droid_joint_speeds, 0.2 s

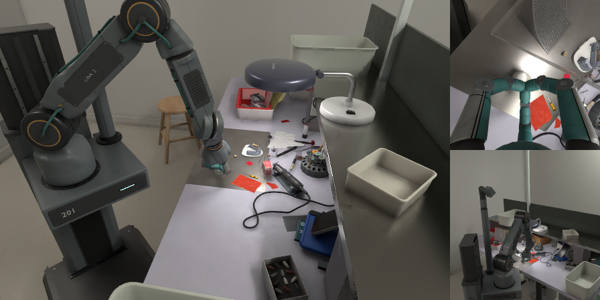R joints -55 42 121 65 28 -77, 243 432 28, -23 35 -91, 57 81 16, 0, tips 0 -9 133, 7 4 133, -7 4 132. Torso joints 493. Camera 903 -74 664, -65 52 -56, 62 78 0

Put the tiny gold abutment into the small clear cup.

[0.00, 0.00, 0.00, 0.00, 0.00, 0.00, 0.94, 0.000, -0.031, 0.002, 0.026, 0.015, 0.002, -0.026, 0.015, 0.003, 0.000]
